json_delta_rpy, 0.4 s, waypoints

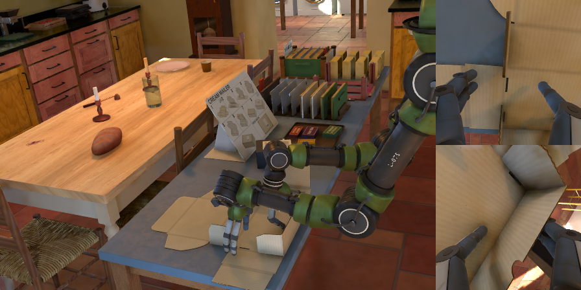R 477 -36 40, -32 -35 -88, -65 -59 48, 74, tips 0 -45 146, 12 46 147, -12 47 147. L 601 118 40, 12 -1 -99, 0 -100 2, 103, tips 0 60 146, 12 -60 147, -12 -60 147. Base. Camera 49 1240 915, 42 -81 -41, -90 -42 -11

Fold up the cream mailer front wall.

{"right": {"position": {"x": 0.0, "y": -2.2, "z": -11.1}, "rotation": {"roll": -1.1, "pitch": 1.1, "yaw": 0.1}, "grip": 0.85, "thumb": {"thumb_x": 0.0, "thumb_y": -33.3, "thumb_z": -6.0}, "index": {"index_x": 0.0, "index_y": 1.0, "index_z": 0.0}, "middle": {"middle_x": 0.0, "middle_y": 0.3, "middle_z": 0.0}}, "left": {"position": {"x": 11.2, "y": 1.7, "z": -1.0}, "rotation": {"roll": -0.9, "pitch": 2.6, "yaw": 0.0}, "grip": 0.73, "thumb": {"thumb_x": 0.0, "thumb_y": -6.4, "thumb_z": 0.0}, "index": {"index_x": 0.0, "index_y": 6.4, "index_z": 0.0}, "middle": {"middle_x": 0.0, "middle_y": 5.8, "middle_z": 0.0}}, "base": {"forward": 0.0, "left": -0.3, "turn_left": 0.0}}
